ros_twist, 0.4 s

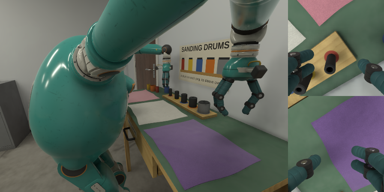R 394 -379 1000, -1 0 -100, -91 42 1, 44, tips 0 -31 145, 12 30 147, -12 30 147. L 496 217 961, 1 -1 -100, 64 77 0, 64, tips 0 41 145, 12 -40 147, -12 -40 147. Base. Camera 28 -640 1160, 31 91 -28, 94 -33 -5

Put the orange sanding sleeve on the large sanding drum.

right_twist: {linear: {x: 0.000, y: 0.000, z: 0.000}, angular: {x: 0.00, y: 0.00, z: 0.00}}
right_gripper: {position: 0.044}
right_thumb: {thumb_x: 0.000, thumb_y: 0.000, thumb_z: 0.000}
right_index: {index_x: 0.000, index_y: 0.000, index_z: 0.000}
right_middle: {middle_x: 0.000, middle_y: 0.000, middle_z: 0.000}
left_twist: {linear: {x: -0.012, y: 0.219, z: -0.003}, angular: {x: 0.01, y: -0.02, z: 0.00}}
left_gripper: {position: 0.065}
left_thumb: {thumb_x: 0.000, thumb_y: 0.000, thumb_z: 0.000}
left_index: {index_x: 0.000, index_y: 0.000, index_z: 0.000}
left_middle: {middle_x: 0.000, middle_y: 0.000, middle_z: 0.000}
cmd_vel: {linear: {x: 0.000, y: 0.000}, angular: {z: 0.000}}
